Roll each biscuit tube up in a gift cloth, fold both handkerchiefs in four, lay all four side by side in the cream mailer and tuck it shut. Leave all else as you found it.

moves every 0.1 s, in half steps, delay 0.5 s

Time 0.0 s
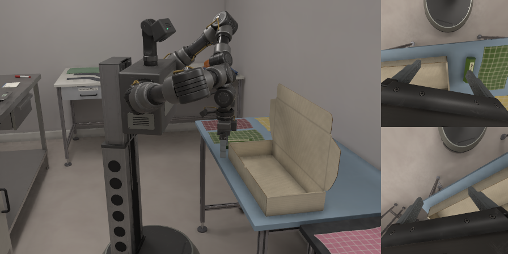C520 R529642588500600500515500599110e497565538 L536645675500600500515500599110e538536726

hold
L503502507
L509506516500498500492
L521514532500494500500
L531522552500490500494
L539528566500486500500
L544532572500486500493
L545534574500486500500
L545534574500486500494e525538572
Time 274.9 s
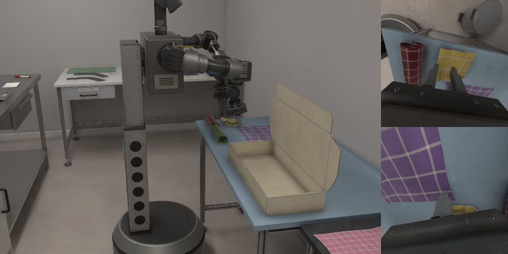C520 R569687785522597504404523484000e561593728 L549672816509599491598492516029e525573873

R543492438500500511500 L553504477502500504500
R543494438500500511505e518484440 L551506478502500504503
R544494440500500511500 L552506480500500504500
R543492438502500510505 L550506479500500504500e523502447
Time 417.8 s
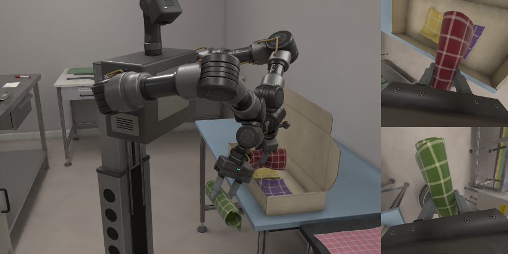C520 R519649509459590484414456473045e515547484 L563649589491590543527544414045e581547605

B500500514
B500500515
B500500516
B500500516
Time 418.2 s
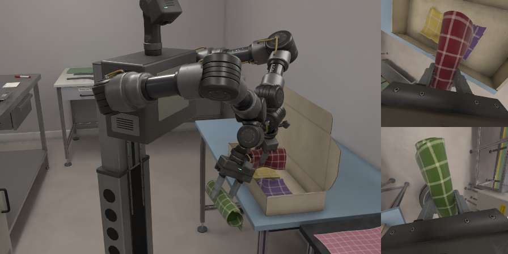C520 R520649510460590484415456471045e517547486 L563649590491590543528544415045e581547608

B500500516
B500500516
B500500515
B500500514
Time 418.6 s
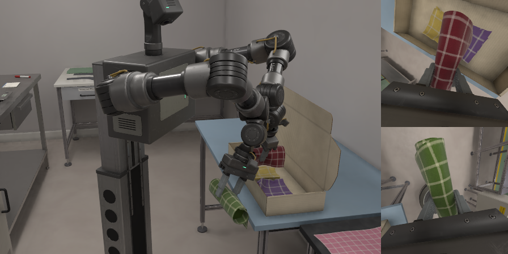C520 R524649513460590482416456468045e522547489 L563649595489590542532544416045e580547614

B500500513
B500500510
B500500508
B500500505
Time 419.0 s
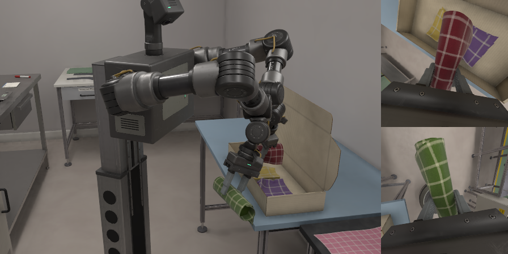C520 R528649516461590480418456464045e526547491 L563649600487590542536544417045e579547618

B500500503
hold
B500500503
B500500505
